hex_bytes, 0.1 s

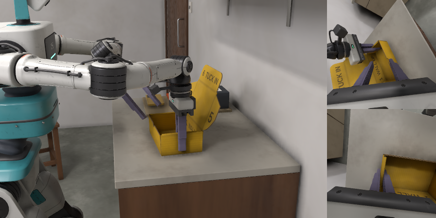R 47 469 1072, 1 100 -3, -21 3 98, 10. L -53 374 1167, 62 72 -31, -72 68 11, 60. Base. Camera 1337, -1 31 95, 100 2 0

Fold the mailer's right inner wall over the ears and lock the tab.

800800800800800800F5A8E88298727D482D725886800800800
